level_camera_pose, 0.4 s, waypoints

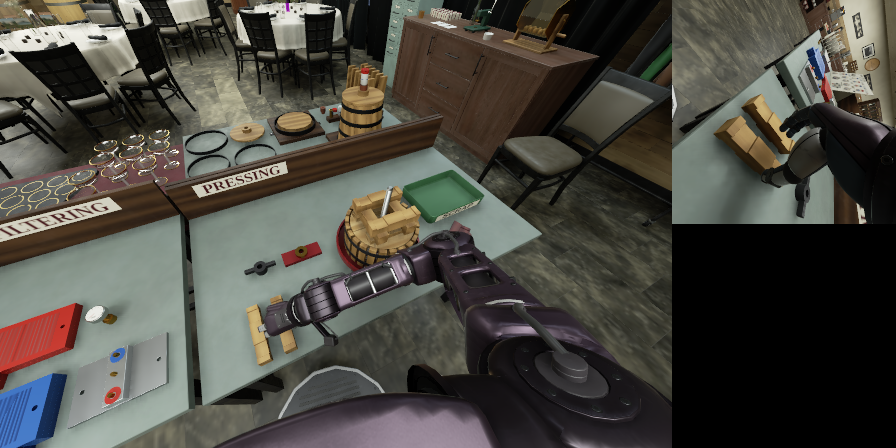R -133 600 159, -13 94 31, -92 0 -39, 56, tips 13 5 105, 20 73 105, 5 73 105, -8 34 56, -18 33 50. Base. Head -14 52. Camera 1447, 0 78 62, 100 0 0
R467650290487594531408500461056t500500500i500500500m500500500r500500500l500500500 B500500500 E500500

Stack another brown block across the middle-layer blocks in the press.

R466657287486594531408500460056t500501500r500500499
